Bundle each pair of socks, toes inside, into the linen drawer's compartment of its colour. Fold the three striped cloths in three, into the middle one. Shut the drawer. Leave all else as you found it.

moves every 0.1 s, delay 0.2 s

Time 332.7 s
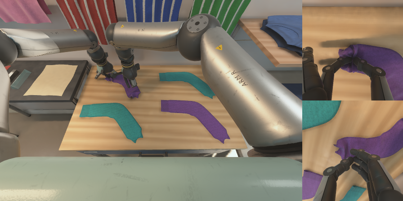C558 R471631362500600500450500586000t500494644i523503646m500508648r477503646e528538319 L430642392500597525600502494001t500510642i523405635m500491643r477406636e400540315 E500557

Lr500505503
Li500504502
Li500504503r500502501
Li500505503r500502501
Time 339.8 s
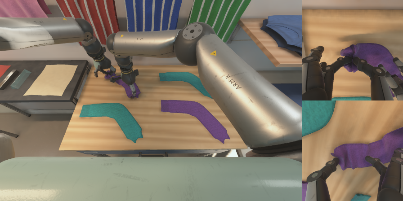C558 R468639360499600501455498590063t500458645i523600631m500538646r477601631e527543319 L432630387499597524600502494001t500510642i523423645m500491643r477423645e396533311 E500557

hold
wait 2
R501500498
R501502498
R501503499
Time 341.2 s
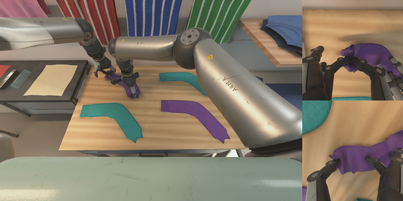C558 R468643361499600501456498590065t500457645i523601631m500540646r477601631e526545319 L432630387499597524600502494001t500510642i523423645m500491643r477423645e396533311 E500557

Rm500501501
Rt500502500i500502498m500499500r500502498
R501501500t500504500m500494500
R500501501t500513499i500499500m500480497r500499500
R500501501t500525495i500497502m500465490r500497502
R500501501t500534490i500495504m500455481r500495504
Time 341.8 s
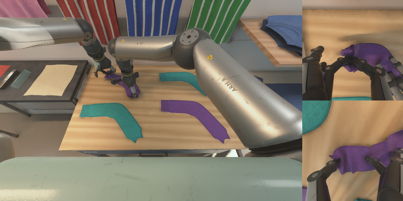C558 R468643361499600501456498590056t500460645i523599632m500534646r477599632e526546319 L432630387499597524600502494001t500510642i523423645m500491643r477423645e396533311 E500557

R500501501t500529491i500495504m500468486r500495504
R500499501t500517495i500499501m500486495r500499501
R500498501t500506499i500502498m500499502r500502498
R500499501t500498503i500504497m500510507r500507494
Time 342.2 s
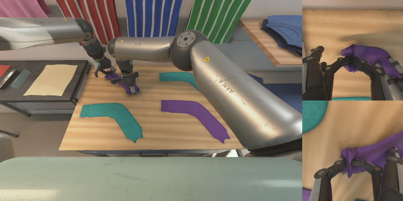C558 R468644362499600501456499590003t500483640i523592638m500503637r477592638e524546318 L432630387499597524600502494001t500510642i523423645m500491643r477423645e396533311 E500557

R500499501t500489504i500510491m500522509r500508494
R500499501t500492504i500511490m500518508
R500500501t500489503i500509492m500514504r500506495
R500501501t500493503i500506495m500506502
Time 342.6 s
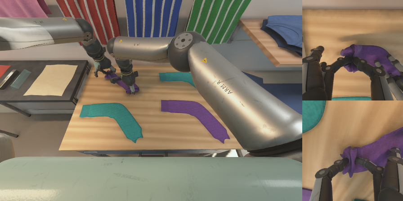C558 R467643363499600501456498590023t500478643i523597634m500519645r477596635e523547317 L432630387499597524600502494001t500510642i523423645m500491643r477423645e396533311 E500557

R500501501r500504496
R500501501t500499501m500501501r500505495
R500502501t500504499m500494499
R500502501t500516495i500498502m500478492r500503498
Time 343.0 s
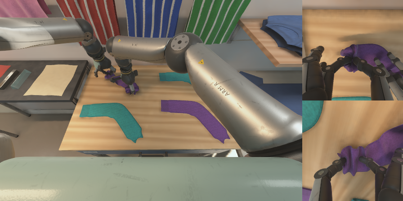C558 R466643365499600501456499590032t500474646i523602630m500523647r477597634e521547317 L432630387499597524600502494001t500510642i523423645m500491643r477423645e396533311 E500557

R500502501t500527489i500495504m500465482r500499500
R500501501t500531485i500492507m500461476r500496503
Rt500524488m500472483r500494505
R501499500i500494505r500493505
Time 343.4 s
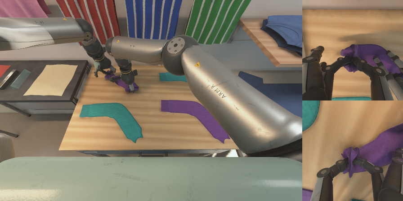C558 R466643365499600501455499590002t500486642i523598633m500506640r477596634e519548315 L432630387499597524600502494001t500510642i523423645m500491643r477423645e396533311 E500557

R501499500t500523488i500493505m500471482r500493505
Rt500524488m500470481r500494504
R501499499501500501500r500494503
hold
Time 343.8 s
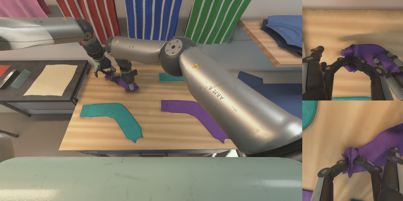C558 R466643366499600501456499590002t500487642i523589640m500506641r477589640e518549315 L432630387499597524600502494001t500510642i523423645m500491643r477423645e396533311 E500557

R502499499t500524487m500469480r500496502
Rr500495503
Rr500494503
Rr500496502
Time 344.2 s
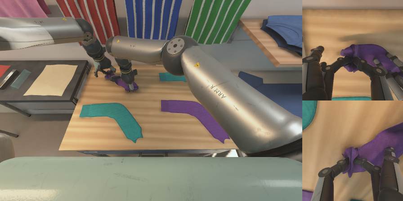C558 R466643366498600502456498590002t500487642i523586642m500506642r477583643e519548316 L432630387499597524600502494001t500510642i523423645m500491643r477423645e396533311 E500557

Rt500525487
Rr500498500
hold
Rt500525486m500468479
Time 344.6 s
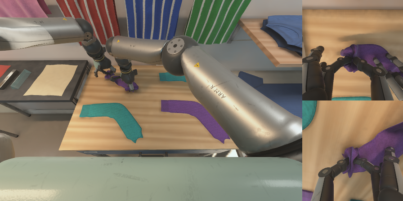C558 R466643366498600502456498590002t500487643i523586642m500507642r477579645e519548316 L432630387499597524600502494001t500510642i523423645m500491643r477423645e396533311 E500557

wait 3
R501498498
R501495498
R502492498
R502489497
R502488496
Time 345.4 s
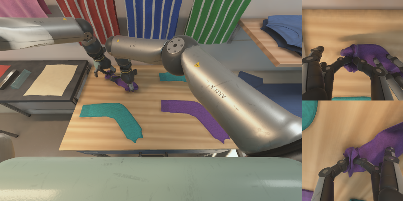C558 R465642366499600502456498590002t500487643i523586642m500507642r477577645e519547316 L432630387499597524600502494001t500510642i523423645m500491643r477423645e396533311 E500557

R502488496
R503488496
R502488496
R502489497
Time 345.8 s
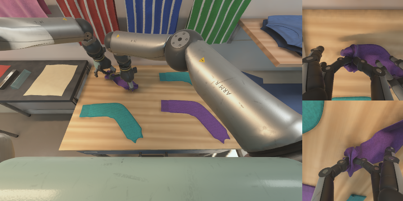C558 R466638365498600502456497590002t500487643i523586642m500507642r477577645e522544317 L432630387499597524600502494001t500510642i523423645m500491643r477423645e396533311 E500557

R502489496
R502488496
R502488496
R502491497
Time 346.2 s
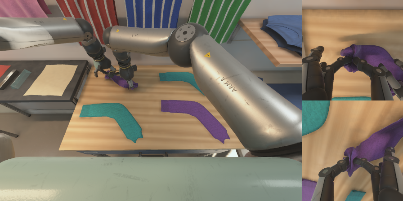C558 R466633365498600502456497590002t500487643i523586642m500507642r477577645e523541317 L432630387499597524600502494001t500510642i523423645m500491643r477423645e396533311 E500557

R502494498
hold
R502498498
hold
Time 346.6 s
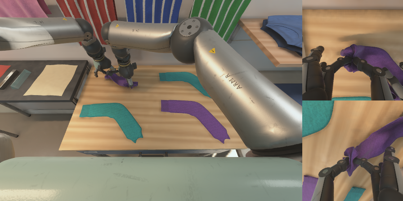C558 R466630364498600502456497590002t500487643i523586642m500507642r477577645e524539317 L432630387499597524600502494001t500510642i523423645m500491643r477423645e396533311 E500557

hold
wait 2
R503498497 L502498498
R505497495 L504496496
R508495493 L507494493
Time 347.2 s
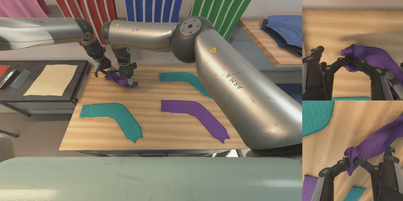C558 R466630364498600502456498590002t500487643i523586642m500507642r477577645e525539317 L432630387499597524600502494001t500510642i523423645m500491643r477423645e396533311 E500557

R512493490499500499500 L510492490499500499500
R516490487e518488504 L514489486
R519488484499499500500e523481504 L517487483
R523487481e527480504 L520485481499501500500
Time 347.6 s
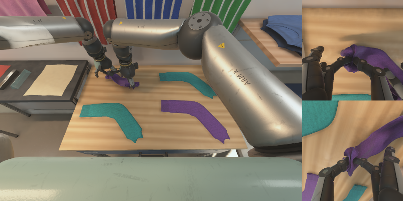C558 R470627361499600501456499590002t500487643i523587642m500507642r477577645e531535319 L435628384500597524600501494001t500510642i523423645m500491643r477423645e395531310 E500557

R526487479499499499500e530483503 L522485480498501500500
R526489480 L524488480498500500500
R526491482499499500500 L524491481
R526494483499499500500 L524494482498500499500
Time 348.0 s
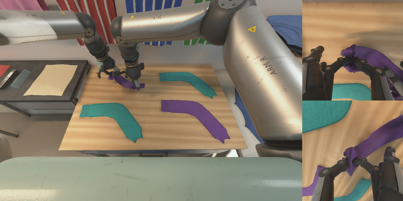C558 R480622353500600501454499589002t500487643i523587642m500507642r477577645e545527321 L443622376501598522600501493001t500510642i523423645m500491643r477423645e396527309 E500557

R527497482499499499500 L525497482
R528498482 L526499482498500500500
R529499482 L527499482
R530499482e530497498 L528499482498500500500
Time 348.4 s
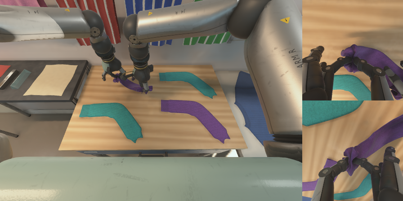C558 R491620346500600500453500588002t500487643i523587642m500507642r477577645e558525322 L454620368501598520600500494001t500510642i523423645m500491643r477423645e399526311 E500557

R530499482500499500500e528491495 L528499482
R530499482e526486492 L528499482498500500500
R530500482e527490492 L528499482498500500500
R530499482499500500500e529496493 L529499483498500500500
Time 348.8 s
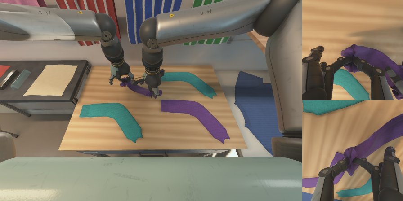C558 R502620339501600500453500588002t500487643i523587642m500507642r477577645e568523320 L464620362501598518600500494001t500510642i523423645m500491643r477423645e404526313 E500557

R530499482e530498492 L531499483
R531500483499499500500 L531500483499500500500
R531500483 L529500483498500500500
R531499484 L529499484e528495506
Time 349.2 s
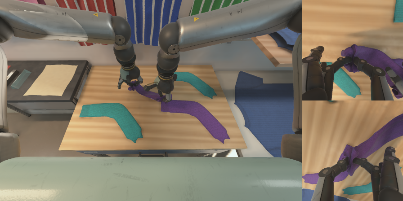C558 R517620331500600500452500588002t500487643i523587642m500507642r477577645e585520316 L478620354501599515600500494001t500510642i523423645m500491643r477423645e415525318 E500557

R531499483 L530499484498500500500e531487503
R531499483 L531499484e531490503
R531500484 L530499485498500500500e528498504
R531500486 L529500486
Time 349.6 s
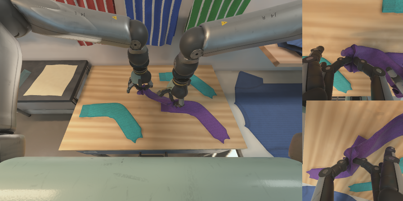C558 R528620325500600500452501588002t500487643i523587642m500507642r477577645e595520311 L489621348501599513600500494001t500510642i523423645m500491643r477423645e424522319 E500557

R530500486 L529501486
R530499486500499499500 L530500486498500500500
R530500487 L530499487
R530500488e528505477 L530499488
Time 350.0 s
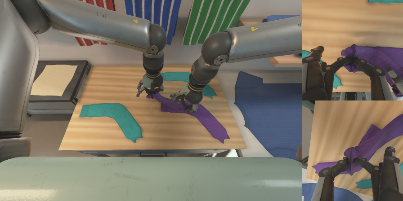C558 R543621318500600500452500587002t500487643i523587642m500507642r477577645e611522301 L504621341500599511600500494001t500510642i523423645m500491643r477423645e439523321 E500557

R530500488e527505475 L529500489499501499500
R530500489500499500500e526506473 L528500490498501499500
R529499490 L528500491498500500500
R528500492 L527501492
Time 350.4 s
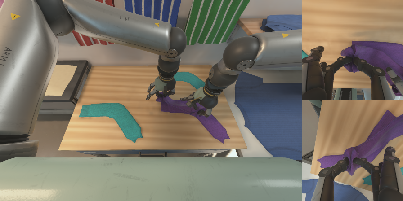C558 R557621314500600500451500587002t500487643i523587642m500507642r477577645e623524290 L517621337501600508600500493001t500510642i523423645m500491643r477423645e450524321 E500557

R527501493 L526501493499500500500
R524503494 L523503494497500500500
R521506495 L520506496497500500500
R517508497 L516509498497500499500
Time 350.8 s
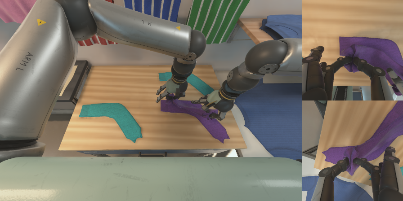C558 R569621311500600500450500587002t500487643i523587642m500507642r477577645e632529278 L529622334500600505600500493001t500510642i523423645m500491643r477423645e462526319 E500557

R513509497m500467478 L512509498
R508507498 L508507498499500500500
R504503498 L504503499499500500500
R501501498 L501501498
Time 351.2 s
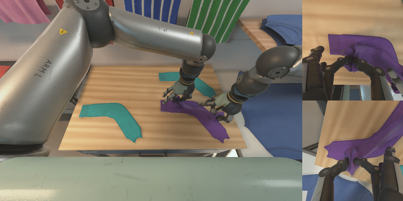C558 R577625310500600500450500587002t500487643i523587642m500507642r477577645e636534273 L536626333500600501600500493001t500510642i523423645m500491643r477423645e468530318 E500557

hold
R499499499
hold
hold
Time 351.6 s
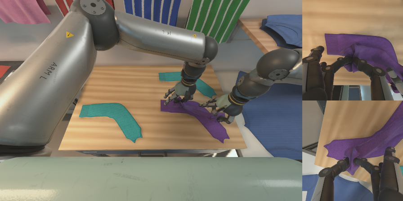C558 R578626310500600500450500587002t500487643i523587642m500507642r477577645e636534273 L537627333500600500600500493001t500510642i523423645m500491643r477423645e469530318 E500557

hold
R498499500 L498499499
R497499500 L497499499
hold
hold
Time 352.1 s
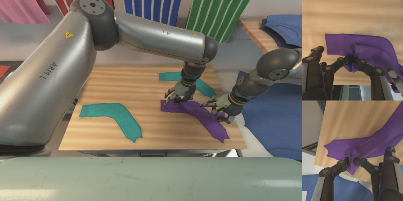C558 R577626310500600500450500587002t500487643i523587642m500507642r477577645e636534273 L537627333500600500600500493001t500510642i523423645m500491643r477423645e468530318 E500557

hold
R499501499 L499502500
R499503500 L499504501
R499506501 L499507501
R499508501 L499508502
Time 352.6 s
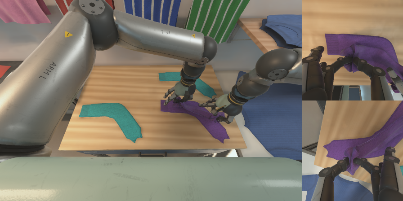C558 R577627310500600500450500587002t500487643i523587642m500507642r477577645e636534274 L537627333500600500600500493001t500510642i523423645m500491643r477423645e469531318 E500557

R498509500 L499509502
R498509500e497500505 L499509502
R499509500 L499509501
R499508499 L498509500
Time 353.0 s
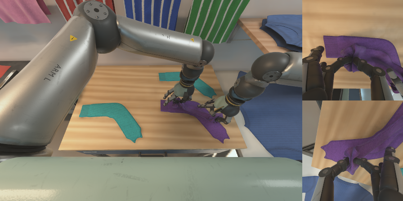C558 R577631310500600500450501587002t500487643i523587642m500507642r477577645e635535275 L537631334500600500600500493001t500510642i523423645m500491643r477423645e469534319 E500557

R499508499 L499509499
R500509499 L499509499
R500509498 L499510499
R500509497 L499510499
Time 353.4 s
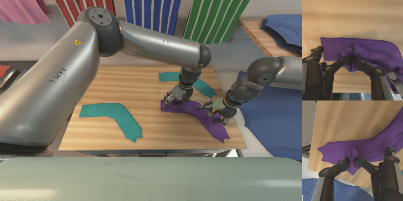C558 R577635311500600500450501587002t500487643i523587642m500507642r477577645e635536276 L537636335500600500600500493001t500510642i523423645m500491643r477423645e470536319 E500557

R499507497 L499508499
R499504498 L499504499
hold
L499500499
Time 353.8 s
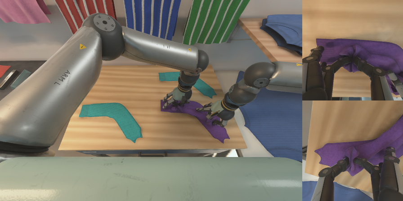C558 R577638310500600500450500587002t500487643i523587642m500507642r477577645e635538277 L536640335500600500600500493001t500510642i523423645m500491643r477423645e470538319 E500557

R499499499
hold
Ri500503498m500467478 Lt500477487m500535477r500499500
R500498498t500519491i500504497m500476487r500507497 L498499499t500484492i500493497m500527485r500493497
R500497497t500505498i500507495m500494498r500516492 L497499499t500497499i500484491m500509497r500486492
R500496497t500493502i500512491m500511504r500520488 L496498499t500510502i500484491m500492502r500482489
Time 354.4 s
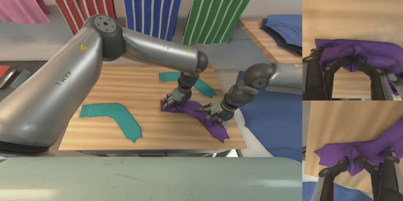C558 R577639310500600500450500587002t500487643i523587641m500507643r477578645e635538277 L536640335500600500600500493001t500510642i523422645m500491644r477422645e470539319 E500557

R500497497t500495502i500512491m500510504r500516490 L496498499t500508503i500487491m500493503r500484489
R501497497t500491502m500514504r500512491 L496499499t500512503i500488490m500488503r500487490
R501497497t500496501m500505501 L496499500t500505501i500491493m500495501
R501497497t500495500i500504497m500504500 L496499500t500505500m500495500
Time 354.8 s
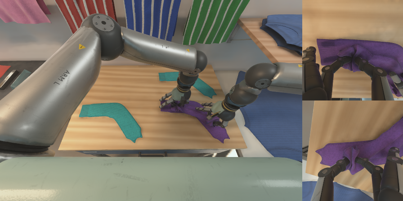C558 R578638309500600500450500587012t500484644i523595636m500514646r477596635e635538276 L535640335500600500600500493011t500515644i523407636m500487645r477405635e469538319 E500557

R500498497t500499500i500504496m500500499 L496499499t500501500m500500499
R500499497t500496500i500504496m500503500 L497499499t500503500m500496500
R500499496t500499500m500501500 L497499499t500501500m500498500
R501499496t500496500m500504500 L496499499t500505500m500495500
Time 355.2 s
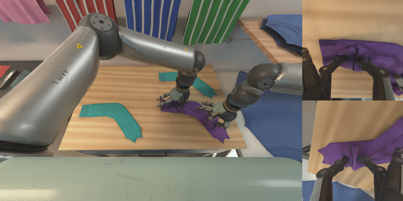C558 R578637308500600500450500587024t500479645i523600631m500520647r477602630e636538274 L534640335500600500600500493023t500521645i523397629m500481646r477398629e468538320 E500557

R501499497t500499500m500501500 L496499499t500502500m500499500
R500499497t500496500m500504500 L496499499t500505500m500496500
R500499497t500499500m500501500 L496499500t500502500m500499500
R500499497t500496500m500504500 L496499500t500504500m500495500
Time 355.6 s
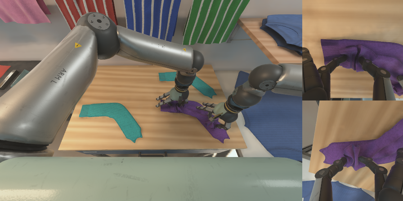C558 R579637307500600500450500587029t500476645i523602629m500523647r477602630e637539272 L533640335500600500600500493030t500525645i523397629m500477646r477398629e467538320 E500557

R500499497t500499500m500501500 Lt500501500m500499500
R501499496t500496500m500504500 L497499499t500504500m500496500
Rt500499500m500501500 L496499499t500501500m500499500
R500499497t500496500m500504500 L496499499t500505500m500495500
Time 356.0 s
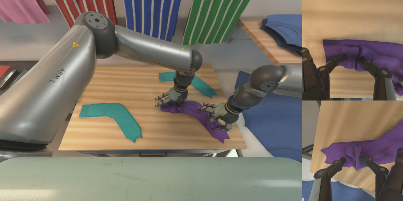C558 R580637306500600500450500587034t500473645i523602629m500525647r477602630e637539271 L532640335500600500600500493036t500528645i523397629m500474647r477398629e466538321 E500557

R500499497t500499500m500501500 L496499499t500501500m500499500
R501499496t500496500m500504500 L496499499t500504500m500496500
Rt500499500m500501500 L497499499t500501500m500499500
R500499497t500496500m500504500 L497499500t500505500m500496500
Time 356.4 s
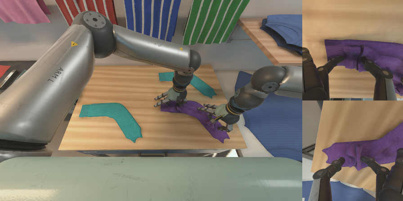C558 R580637305500600500450500587040t500471645i523602629m500528647r477602630e638540270 L530640335500600500600500493042t500531645i523397629m500471647r477398629e464538321 E500557

R500499497t500493500m500506500 L496500500t500507500m500493500
Rt500490500m500509500 Lt500510500m500490500
Rt500488500m500511500 Lt500510500m500490500
hold
